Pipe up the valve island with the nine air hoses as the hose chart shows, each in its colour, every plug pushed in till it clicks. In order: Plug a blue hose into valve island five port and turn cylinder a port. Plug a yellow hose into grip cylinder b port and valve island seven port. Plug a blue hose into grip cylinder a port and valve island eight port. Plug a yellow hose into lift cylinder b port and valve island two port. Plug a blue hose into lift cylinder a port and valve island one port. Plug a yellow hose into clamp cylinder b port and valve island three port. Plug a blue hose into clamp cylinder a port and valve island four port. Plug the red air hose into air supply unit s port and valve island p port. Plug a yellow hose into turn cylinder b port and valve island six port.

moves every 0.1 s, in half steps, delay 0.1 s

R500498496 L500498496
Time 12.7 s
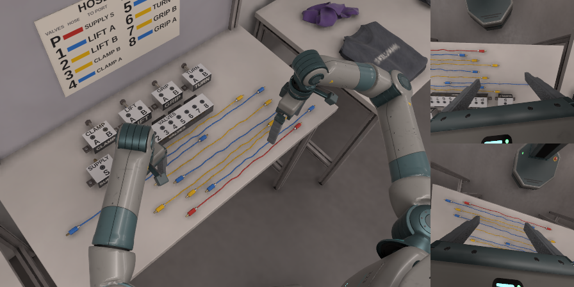C560 R574739406500600500438500421128e649708421 L473745352500600500438500421128e473691267

L500498496 B503498499
B510494495
B520489489
B530483484
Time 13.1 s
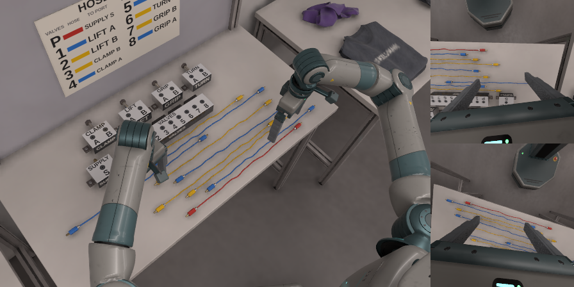C560 R575738408500600500438500422128e649708423 L473744355500600500438500422128e472691270

B539478480
B545475476
B548473474
R504496496 B549472473
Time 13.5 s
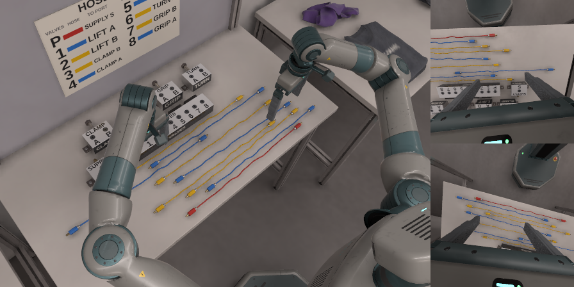C560 R577739433500600500432500427128e653708442 L472746387500600500432500427128e465691303

B548472474
B545474476
B540477479
B532481482
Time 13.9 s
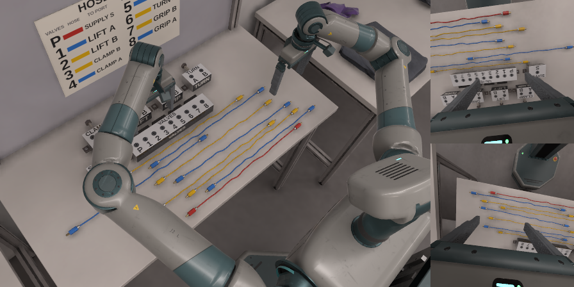C560 R582739453500600500428500431128e658708455 L474745414500600500428500431128e462691327

B523486487
B514493493
hold
hold
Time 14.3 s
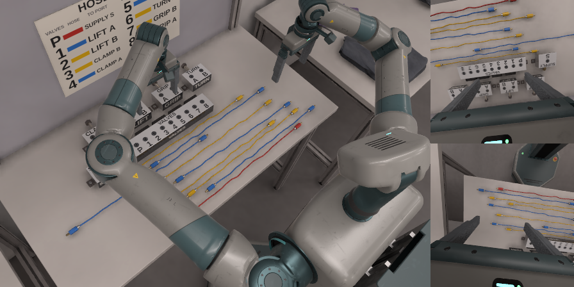C560 R584739464500600499425500433128e661707465 L475745428500600499425499433128e460691344

hold
hold
hold
hold
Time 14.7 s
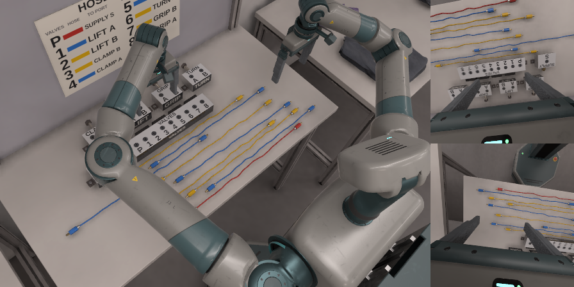C560 R584739463500600500425500433128e661708465 L475745427500600500425500433128e460691344

hold
hold
R496510506502504500500e500496500 L498508482500496502500
R492524518504508500500e502490500 L499518472500492504500
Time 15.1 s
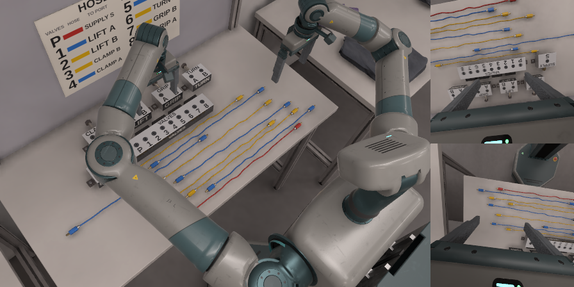C560 R584739463500600500425500433128e661708465 L475745428500600500425500433128e460691345

R487536530510518500500e506484500 L499530462502482510500
R483540534516528500490e500484500 L499534456502474514490
R485540534520536498500e498476500 L497532454502464520500
R487538532524542498489e494472502 L497530456502458522485e492500490
